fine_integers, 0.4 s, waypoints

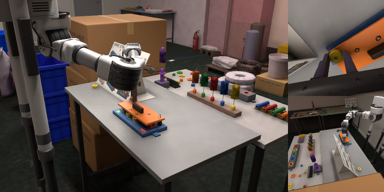R 564 -39 70, 1 0 -100, -36 -93 0, 33. Base. Camera -27 -1035 550, 50 78 -38, 84 -55 0
56391,-3873,7042,-30881,5699,-79,3279,0,0,0

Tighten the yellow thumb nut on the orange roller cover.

56373,-3863,7040,-30747,6397,-78,4751,3,1,0
